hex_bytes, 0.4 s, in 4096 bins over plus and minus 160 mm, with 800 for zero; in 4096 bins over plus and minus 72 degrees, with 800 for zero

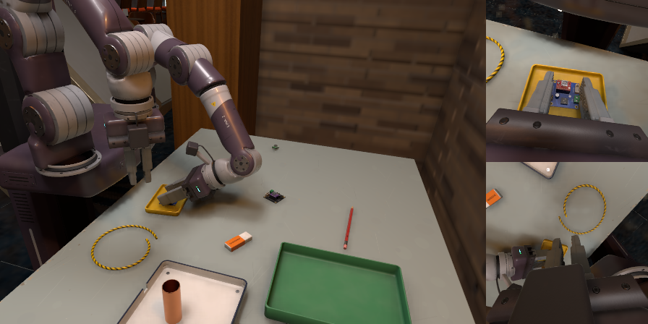R -185 317 557, -2 100 3, -91 -1 -41, 16. L -172 461 716, -86 50 12, 16 3 99, 41. Base. Camera 484, 2 45 89, 100 -4 0

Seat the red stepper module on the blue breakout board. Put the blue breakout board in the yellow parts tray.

800800800800800800D5482B8067E57FF8047FE67E800800800
